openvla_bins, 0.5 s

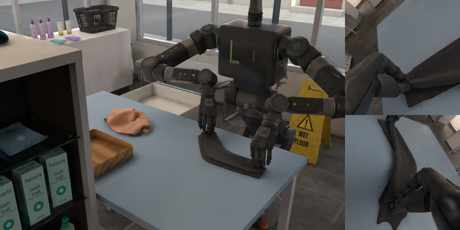R 165 62 1595, -1 91 42, -1 42 -91, 0, tips 15 40 125, 20 53 126, 4 53 126, -13 47 122, -28 49 109. L 306 171 1354, 0 91 42, 56 -35 75, 0, tips 16 -38 126, 22 -52 126, 4 -50 125, -12 -47 122, -28 -49 109. Base. Camera 1557, 0 -91 -41

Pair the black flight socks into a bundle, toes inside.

126 136 130 128 128 128 0 128 128 128 128 128 128 128 128 128 128 128 128 128 128 128 126 136 130 128 128 128 0 128 128 128 128 128 128 128 128 128 128 128 128 128 128 128 128 128 128
